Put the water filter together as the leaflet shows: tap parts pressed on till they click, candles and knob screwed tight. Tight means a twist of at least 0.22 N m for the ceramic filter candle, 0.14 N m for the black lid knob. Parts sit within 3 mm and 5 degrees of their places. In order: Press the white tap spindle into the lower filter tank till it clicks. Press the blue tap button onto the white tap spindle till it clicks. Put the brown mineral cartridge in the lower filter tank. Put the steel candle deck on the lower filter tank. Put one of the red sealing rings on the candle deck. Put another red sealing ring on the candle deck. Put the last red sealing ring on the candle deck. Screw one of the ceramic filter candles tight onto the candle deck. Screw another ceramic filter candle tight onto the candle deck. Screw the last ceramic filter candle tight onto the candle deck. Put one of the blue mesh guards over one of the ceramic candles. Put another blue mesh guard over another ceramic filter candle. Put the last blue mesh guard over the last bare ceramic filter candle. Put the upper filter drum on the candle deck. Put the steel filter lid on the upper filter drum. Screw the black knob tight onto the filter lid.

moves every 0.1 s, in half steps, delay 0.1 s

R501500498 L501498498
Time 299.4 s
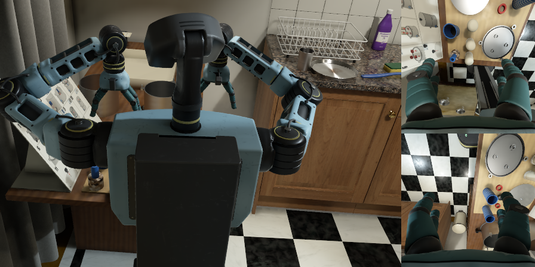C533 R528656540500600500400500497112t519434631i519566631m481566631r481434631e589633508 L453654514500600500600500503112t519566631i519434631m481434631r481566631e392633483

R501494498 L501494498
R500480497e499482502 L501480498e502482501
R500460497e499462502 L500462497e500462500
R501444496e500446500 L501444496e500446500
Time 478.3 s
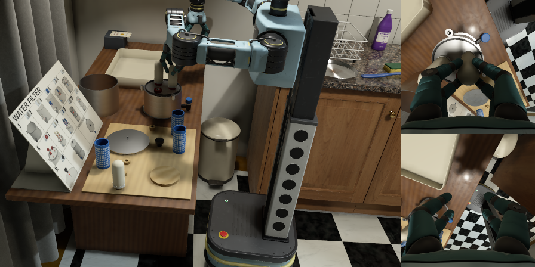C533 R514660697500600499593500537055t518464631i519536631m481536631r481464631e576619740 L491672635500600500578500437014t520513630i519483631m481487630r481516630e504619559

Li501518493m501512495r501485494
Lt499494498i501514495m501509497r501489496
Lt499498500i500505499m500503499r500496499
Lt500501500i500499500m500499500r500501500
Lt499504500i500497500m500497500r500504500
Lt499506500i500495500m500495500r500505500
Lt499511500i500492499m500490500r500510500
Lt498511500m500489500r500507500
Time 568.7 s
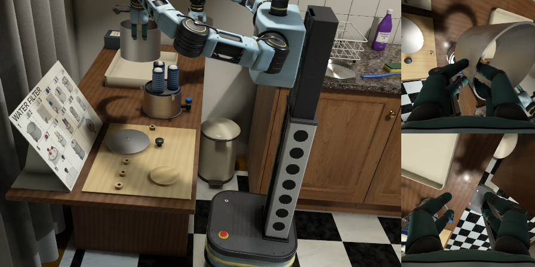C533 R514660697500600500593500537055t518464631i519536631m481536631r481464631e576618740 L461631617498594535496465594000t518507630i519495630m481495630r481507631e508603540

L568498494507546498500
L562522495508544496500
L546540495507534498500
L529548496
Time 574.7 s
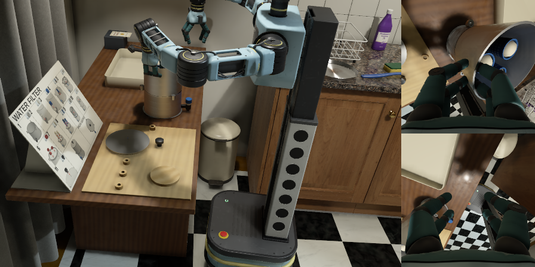C533 R514660697500600500593500537055t518464631i519536631m481536631r481464631e576619740 L475667615513591540528458586000t518507630i519495630m481495630r481507631e510622528

L505498504495500503500i498536471m498536471r499458459
L505498507493500502500i498536471m498536471r499458459
L505500507i498536471m498536471r499458459
L505500507497500500500i498536471m498536471r499458459
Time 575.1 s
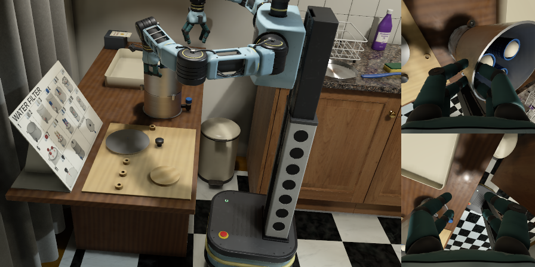C533 R514660697500600500593500537055t518464631i519536631m481536631r481464631e576619740 L475667615512593536528462588000t518506630i519495630m481495630r481507631e509621530

Li498536471m498536471r499458459
Li498536471m498536471r499458459
Li498536471m498536471r499458459
Li498536471m498536471r499458459
Li498536471m498536471r499458459
L505494504i498536471m498536471r499458459
L504486501503500500500i498536471m498536471r499458459
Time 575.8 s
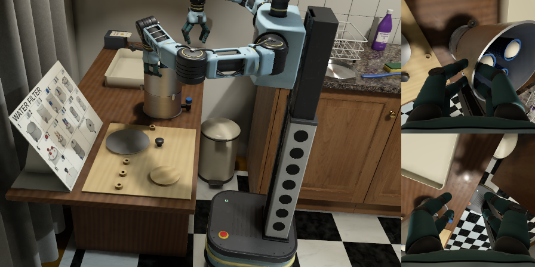C533 R514660697500600500593500537055t518464631i519536631m481536631r481464631e576619740 L475667615512593535528463589000t518506630i519494630m481495630r481507631e509621531

L501484496506500500500i498536472m498536471r499458459
L499486489510500498500i498536472m498536471r499458459
L498490480513500498500i498536472m498536471r499458459
L497492476514500496500i498536472m498536471r499458459
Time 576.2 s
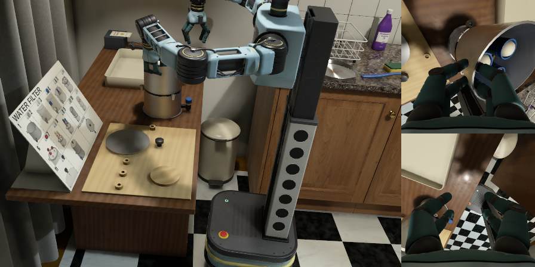C533 R514660697500600500593500537055t518464631i519536631m481536631r481464631e576619740 L475665615512592537528461587000t518506630i519495630m481495630r481507631e509621530

L497494482511500496500i498536472m498535471r499458459
L499494489t502472481i498536472m498535471r499458459
Li498536472m498535472r499458459
Li498536472m498535472r499458459
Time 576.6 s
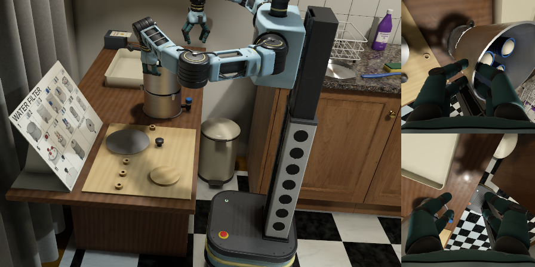C533 R514660697500600500593500537055t518464631i519536631m481536631r481464631e576619740 L474665612514590542527456585000t519506630i519494630m481495630r481507631e510622526

Li498536472m498535472r499458459
Li498536472m498535472r499458459
Li498536472m498535472r499458459
Li498536472m498535472r499458459
Li498536472m498535472r499458459
Li498536472m498535472r499458459
Li498536472m498535472r499458459
L501498498503500500500i498536472m498535472r499458458
L501502498506500500500i498536472m498535472r499458458
L501506498508500499500i498536472m498535472r499458458
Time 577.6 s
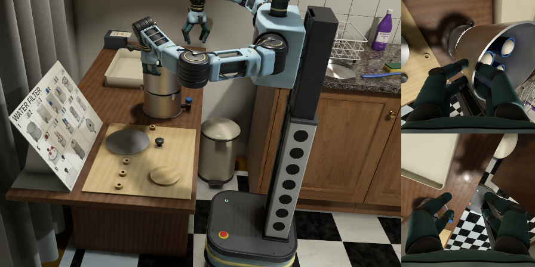C533 R514660697500600500593500537055t518464631i519536631m481536631r481464631e576619740 L474665612514590542527456585000t519507630i519494630m481495630r481507631e510622526

L503510497i498536472m498535472r499458458
L503508500i498536472m498535472r499458458
L505504504i498535472m498535472r499458458
L505502510500500500500i498535472m498535472r499458458
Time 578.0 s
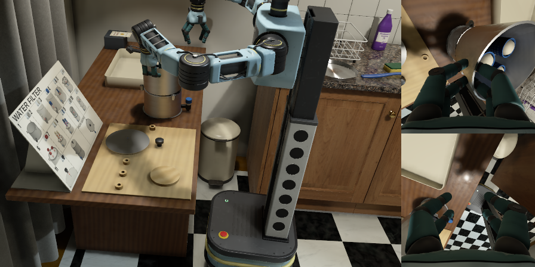C533 R514660697500600500593500537055t518464631i519536631m481536631r481464631e576619740 L474666612514588544527453584000t519507630i519494630m481495630r481507631e511623525

L507500511496500502500i498535472m498535472r499458458
L505500510492500504500i498536472m498535472r499458458
L505498510492500504500i498536472m498535472r499458458
L505498507492500504500i498535472m498535472r499458458
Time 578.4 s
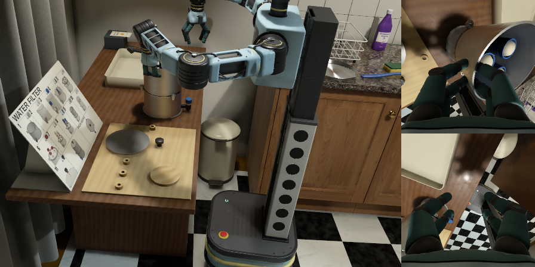C533 R514660697500600500593500537055t518464631i519536631m481536631r481464631e576619740 L475667614513590542528456585000t519507630i519494630m481495630r481507631e510623527

Li498535472m498535472r499458458
L504498501496500502500i498535472m498535472r499458458
L504498501496500502500i498535472m498535472r499458457
L503500503493500502500i498535472m498535472r499458457
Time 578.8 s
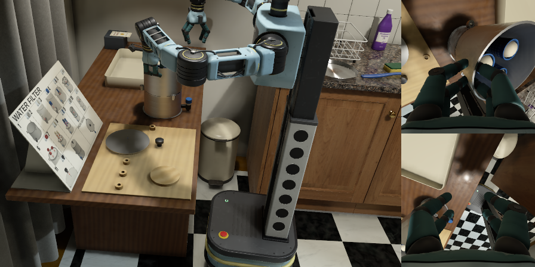C533 R514660697500600500593500537055t518464631i519536631m481536631r481464631e576619740 L475667615512592538529460587000t519507630i519494630m481495630r481507631e509622529

L505500504493500502500i498535472m498535472r499458457
L503500505495500503500i498535472m498535472r499458457
L505498504i498535472m498535472r499458457
Li498535473m498535473r499458458
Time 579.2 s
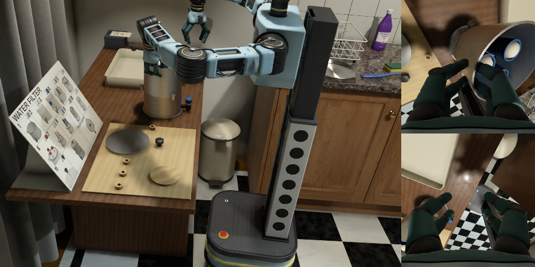C533 R514660697500600500593500537055t518464631i519536631m481536631r481464631e576619740 L475667616510594534529465589000t519507630i519494630m481495630r481507631e508621531

Li498535473m498535473r499458458
Li498535473m498535473r499458458
Li498535472m498535472r499458457
L501500498500500500500t501475485i498531478m498531478r499461466
Lt500489495i499514493m499514493r499481489
Lt500501500i500499500m500499500r500501500
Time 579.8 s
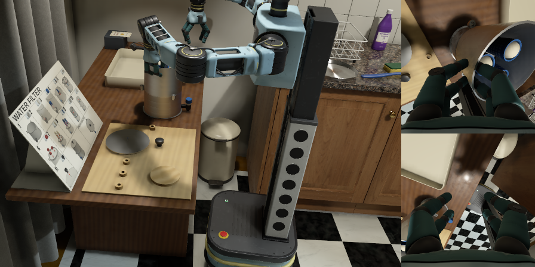C533 R514660697500600500593500537055t518464631i519536631m481536631r481464631e576619740 L475667616510594533529466589000t519507631i519494630m481495630r481507631e508621532

Lt500503500i500497500m500497500r500503500
Lt500504500i500496500m500496500r500504500
Lt500512499i500487500m500487500r500513499
Lt500514499i500484500m500484500r500513499
Lt500513500i500489501m500489501r500509500
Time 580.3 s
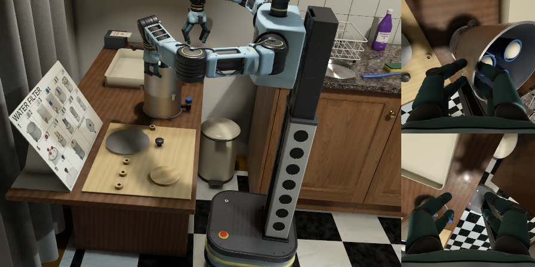C533 R514660697500600500593500537055t518464631i519536631m481536631r481464631e576619740 L475668616510594533529466589004t518511631i519491630m481491630r481511631e508621532

L504498501500500500500t500512502i500496501m500495501
Lt500511503
R504498501 Lt500511502
R504486501 L507486504t500511503
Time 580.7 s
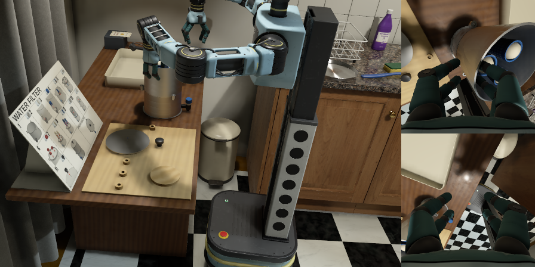C533 R514660697500600500593500537055t518464631i519536631m481536631r481464631e576619740 L475667615510594533529466589023t519518629i519479631m481478631r481522631e508621531

R504472501 L507468504t500512503
R503462500 L506448502t500505502
R503460500 L503434500t500496500
R500468497 L500436497t500493499
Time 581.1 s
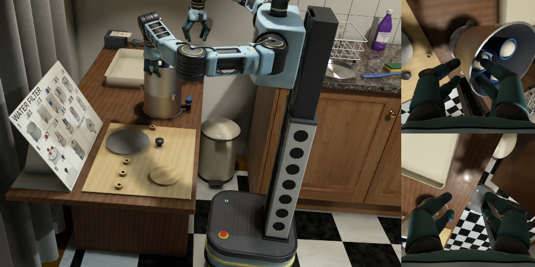C533 R514657697500600500593500537055t518464631i519536631m481536631r481464631e576618740 L476663616510594533529466589034t519529632i519479631m481478631r481522631e508619532

L500442497t500494499
L501460498
hold
hold
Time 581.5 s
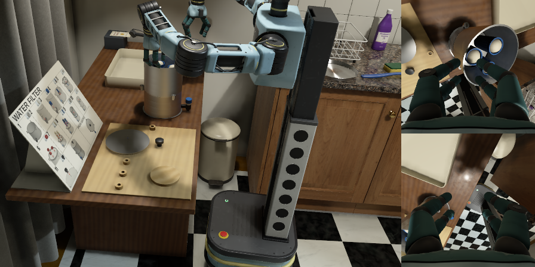C533 R514653697500600500593500537055t518464631i519536631m481536631r481464631e575618739 L475654616510594533529466589026t519522631i519479631m481478631r481522631e508615533

hold
hold
hold
B500505500
B501516499
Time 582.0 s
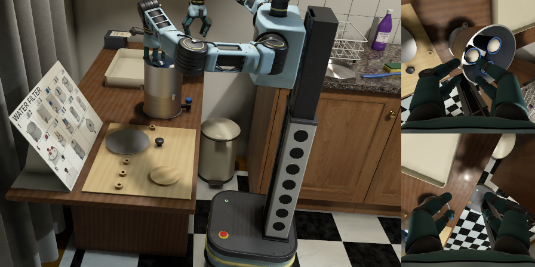C533 R514653697500600500593500537055t518464631i519536631m481536631r481464631e574618739 L475653616510594533529466589026t519521631i519479631m481478631r481522631e508615533

B501529498
B502541498
B502551498
B503558498
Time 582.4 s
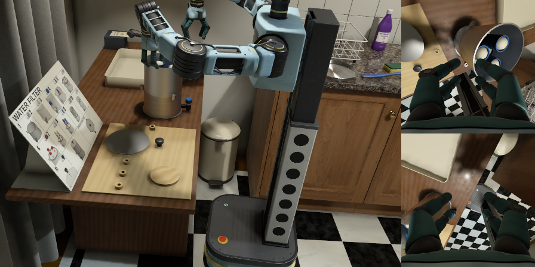C533 R512653687500600500593500536055t518464631i519536631m481536631r481464631e573618729 L474653607510594532530466589026t519521631i519479631m481478631r481522631e506615522

B503562497
B503564497
B503563497
B503558498
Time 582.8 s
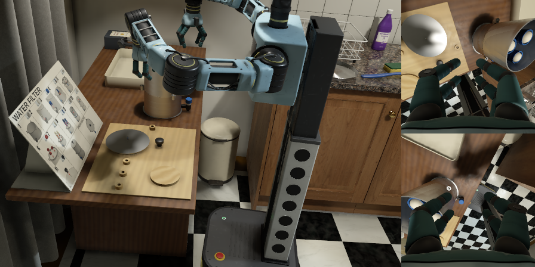C533 R508653662500600500593500536055t518464631i519536631m481536631r481464631e569618704 L469653581510594533530466589026t519521631i519479631m481478631r481522631e501615498

B502551498
B501542498
B501530498
B501517499
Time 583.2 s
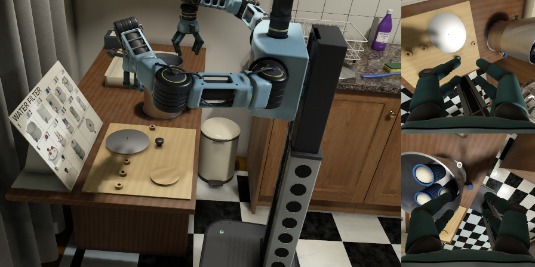C533 R504653639500600500594500535055t518464631i519536631m481536631r481464631e566618682 L465653559511594533531465589026t519521631i519479631m481478631r481522631e496615476

B503507500
B512509500
B524518499
B535527498
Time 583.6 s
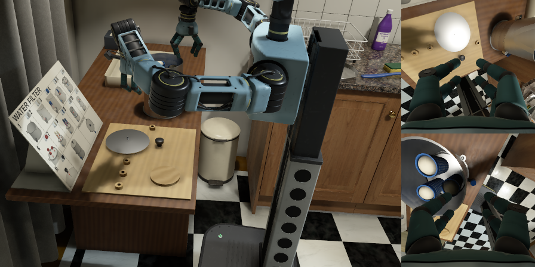C533 R503653636499600500594501535055t518464631i519536631m481536631r481464631e564618677 L463652556510594532531466589026t519521631i519479631m481478631r481522631e493615472

B540531498
B540531498
B533526498
B521517499
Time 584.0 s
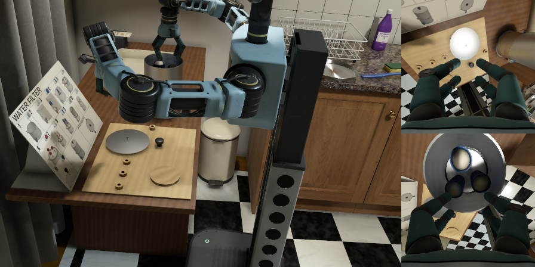C533 R484653625500600500594500535055t518464631i519536631m481536631r481464631e546618667 L443654545511594533531465588026t519521631i519479631m481478631r481522631e475615462

hold
hold
hold
L500500500
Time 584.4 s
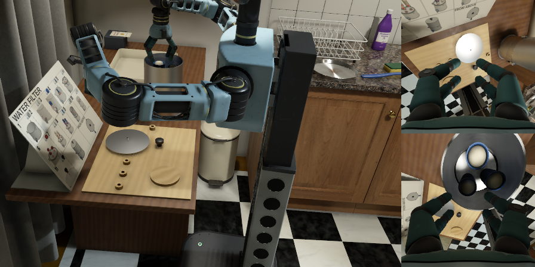C533 R480653623500600500594500534055t518464631i519536631m481536631r481464631e542618664 L439653543511594533532466588026t519521631i519479631m481478631r481522631e469615459

hold
hold
hold
hold
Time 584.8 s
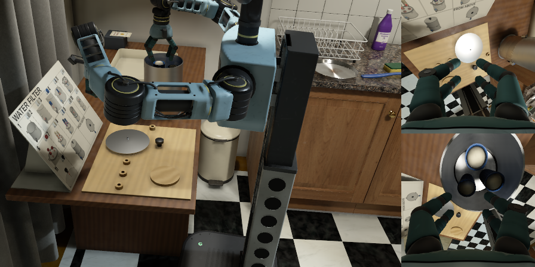C533 R479653623500600500594500534055t518464631i519536631m481536631r481464631e541618664 L439653543511594532532466588026t519521631i519479631m481478631r481522631e469615459

hold
hold
hold
hold
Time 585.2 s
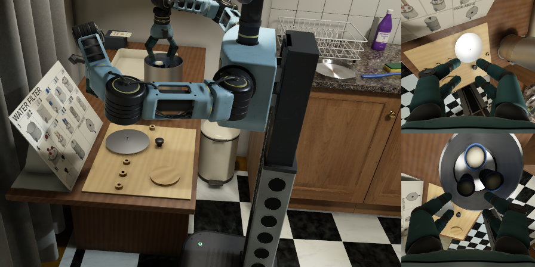C533 R480653623500600500594500534055t518464631i519536631m481536631r481464631e541618664 L439653543511594532532466588026t519521631i519479631m481478631r481522631e469615459

hold
hold
hold
hold
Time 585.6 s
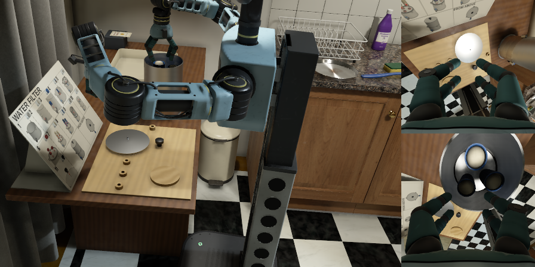C533 R479653623500600500594500534055t518464631i519536631m481536631r481464631e541618664 L439653543511594532532466588026t519521631i519479631m481478631r481522631e469615459

hold
hold
R489492482497498497500 L510514501498478496500t500507500i500492500m500493500r500507500
R474486465494494495500 L519528503495454490500t500515500i500485500m500485500r500514500
R451490440488490492500 L530550505493424484500
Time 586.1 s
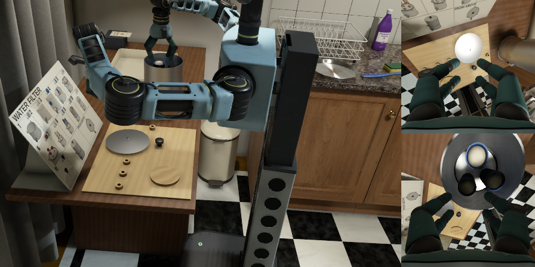C533 R479653622500600499594500535055t518464631i519536631m481536631r481464631e541618664 L440654543510594532526466590033t519525631i519476631m481476631r481524631e469615459

R435502419485486490500 L536564507491402479500m500491500
R421518404482484490500 L542574509494388476500
R418528396481482489500 L546576510495380475500r500502500
R416538395479482490500 L548578512498378475500
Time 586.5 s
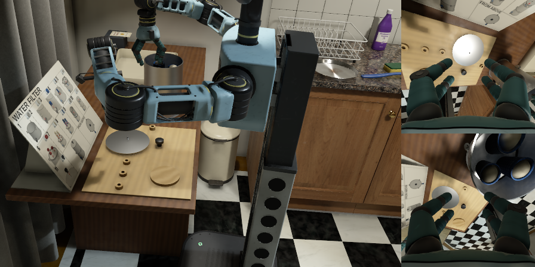C533 R467653609507599491591497542055t518464631i519536631m481536631r481464631e526618659 L445665545503595531471471591055t519536631i519465631m481465631r481535631e470617456

R418546396479482490500 L548578512499376476500
R422560403480484493500 L548578512502378476500e497516503
R429574411480486493500 L548576512507376477500
R440588426483488496500 L548576512509376477500
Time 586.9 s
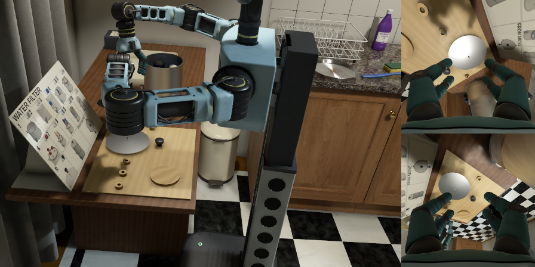C533 R454661593515597481586497551055t518464631i519536631m481536631r481464631e509622648 L452678547494595530416479550056t519536631i519465631m481464631r481536631e470620455

R450596439487490497500 L548578512512378476500
R463602453490492499500 L547576513514380478500
R473606464492494501500 L545574512515384479500
R481608476494496500500 L539562510516400485500
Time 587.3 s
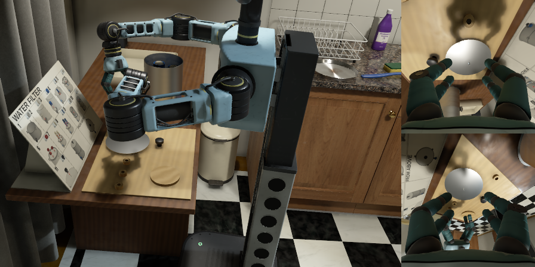C533 R446675584519595475583498556055t518464631i519536631m481536631r481464631e500628639 L458689549487595529401489491056t519536631i519464631m481464631r481536631e470625457

R487608484496498502500 L530548507513422488500
R495596490 L520528504509452492500
R498578496
R501550498
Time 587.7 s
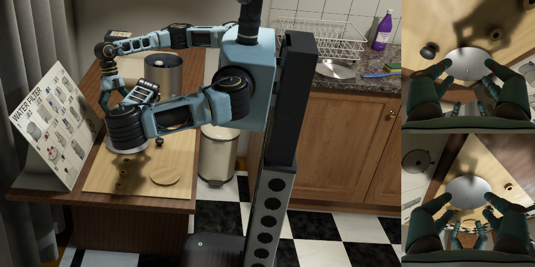C533 R443694580520594472582499558055t518464631i519536631m481536631r481464631e498636634 L464698550480594528417499444056t519536631i519464631m481464631r481536631e470633459

hold
hold
hold
hold
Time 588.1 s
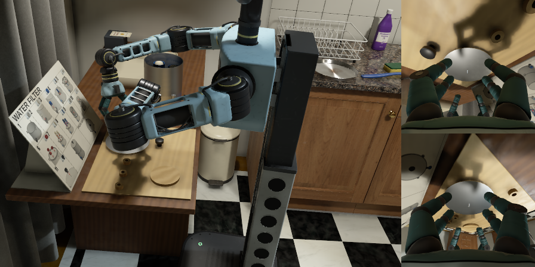C533 R443698580520594472582500558055t518464631i519536631m481536631r481464631e498638633 L464699550480594528418500442056t519536631i519464631m481464631r481536631e470634459

Re494490498
Re490468499
R501498498e487444500
Re481426494
R500498500500500500500e478420486 L503500500
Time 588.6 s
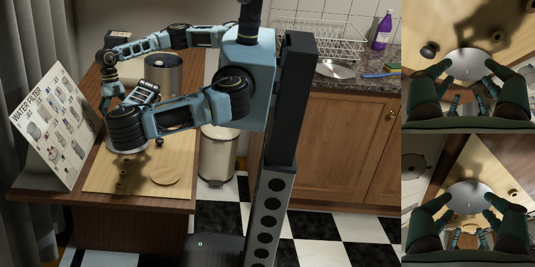C533 R443699580520594472582500558055t518464631i519536631m481536631r481464631e497634634 L464699550480594528418500442056t519536631i519464631m481464631r481536631e470634459

R502498501e480418480 Le497494503
Re482420475 Le497492503
Re482424466
Re482424456
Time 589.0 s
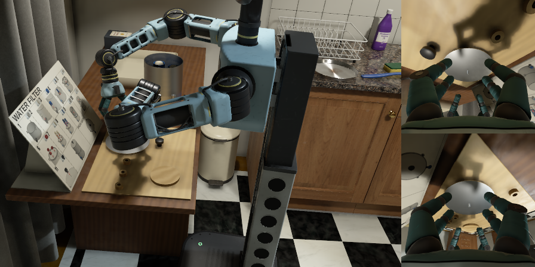C533 R443699580520594472581500558055t518464631i519536631m481536631r481464631e494621631 L464699550480594528418500442056t519536631i519464631m481464631r481536631e470633460

Re485428450
Re486436446
R500496503
Re494478474
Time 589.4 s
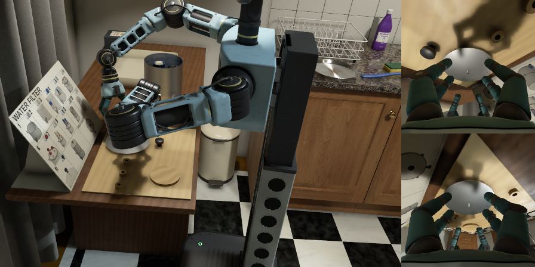C533 R443699580520594472582500558055t518464631i519536631m481536631r481464631e492608624 L464699550480594528418500442056t519536631i519464631m481464631r481536631e470633460

hold
hold
hold
hold
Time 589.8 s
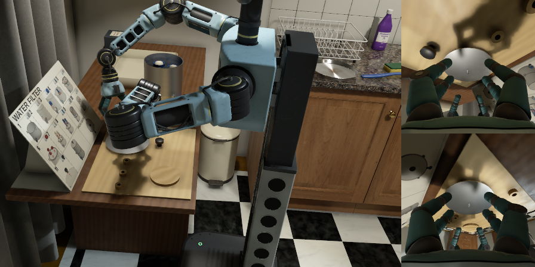C533 R442698580520594472582500558055t518464631i519536631m481536631r481464631e491605621 L464699550480594528418500442056t519536631i519464631m481464631r481536631e470633460

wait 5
R504518501 L503516500
R506534502e496534507 L503534503
R506548502e497550513 L503548503
R506548502e497552513 L503550503
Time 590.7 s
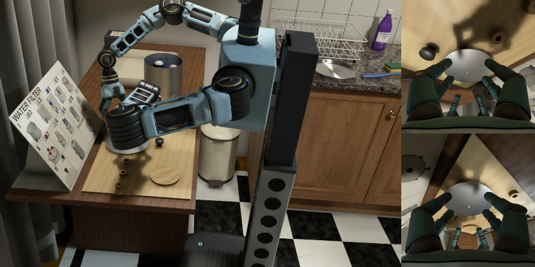C533 R443701580520594472582500558055t518464631i519536631m481536631r481464631e491607622 L464701550480594528418500442056t519536631i519464631m481464631r481536631e470634460

R504546501e497554510 L504546501
R503542500e499548507 L503540500
R503540500e499546504 L503538497
R503534500e499538502 L501534498
